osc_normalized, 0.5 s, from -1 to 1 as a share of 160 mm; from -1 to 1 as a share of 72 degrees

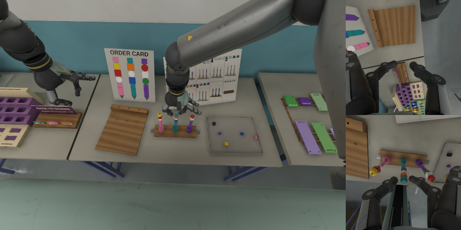R 481 3 196, -1 0 -100, 19 -98 0, 24, tips 0 -21 144, 23 100 131, 0 20 146, -23 101 131. L 446 377 333, 0 -1 -100, -95 30 0, 27, tips 0 23 144, 23 -100 131, 0 -22 146, -23 -102 129. Base. Head 2 59. Camera 124 5 766, 52 2 -86, 4 -100 0

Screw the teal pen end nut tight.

[0.007, 0.007, 0.003, 0.012, -0.002, 0.779, 0.62, 0.000, 0.000, 0.000, 0.000, 0.000, 0.000, 0.000, 0.000, 0.000, 0.000, 0.000, 0.000, 0.000, 0.000, 0.000, 0.000, 0.000, 0.000, 0.57, 0.000, 0.000, 0.000, 0.000, 0.000, 0.000, 0.000, 0.000, 0.000, 0.000, 0.000, 0.000, 0.000, 0.000, 0.000, 0.000, 0.000]
